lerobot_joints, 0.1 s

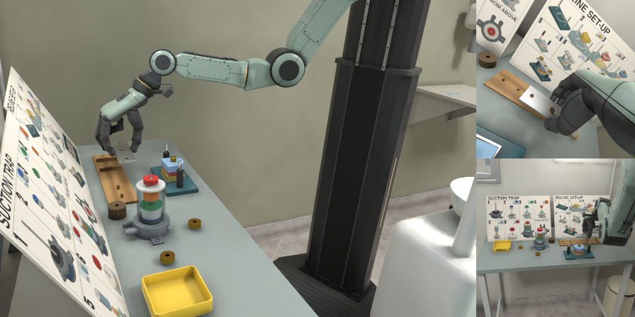R joints 40 24 72 11 -60 -18, 619 -379 901, 0 0 -100, 91 -41 1, 39, tips 20 22 149, 30 80 150, 8 80 150, -13 49 72. Torso joints 771. Base. Camera 1211 528 1325, -71 -59 -38, -65 75 7
{"j1.pos": 39.5, "j2.pos": 23.9, "j3.pos": 72.5, "j4.pos": 10.6, "j5.pos": -60.5, "j6.pos": -17.7, "grip.pos": 33, "thumb_x.pos": 19.7, "thumb_y.pos": 22.1, "thumb_z.pos": 148.5, "index_x.pos": 30.5, "index_y.pos": 80.0, "index_z.pos": 150.0, "middle_x.pos": 7.9, "middle_y.pos": 79.5, "middle_z.pos": 150.2, "ring_x.pos": -13.4, "ring_y.pos": 49.3, "ring_z.pos": 71.8, "t1.pos": 771.2, "forward.pos": 0.0, "left.pos": 0.0, "turn_left.pos": 0.0}

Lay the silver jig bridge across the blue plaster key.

{"j1.pos": 37.9, "j2.pos": 17.9, "j3.pos": 84.4, "j4.pos": 9.1, "j5.pos": -66.4, "j6.pos": -14.8, "grip.pos": 21, "thumb_x.pos": 21.2, "thumb_y.pos": 42.2, "thumb_z.pos": 144.7, "index_x.pos": 29.5, "index_y.pos": 70.4, "index_z.pos": 147.6, "middle_x.pos": 7.4, "middle_y.pos": 69.1, "middle_z.pos": 146.7, "ring_x.pos": -13.3, "ring_y.pos": 49.7, "ring_z.pos": 69.6, "t1.pos": 771.3, "forward.pos": -0.1, "left.pos": 0.0, "turn_left.pos": 0.0}
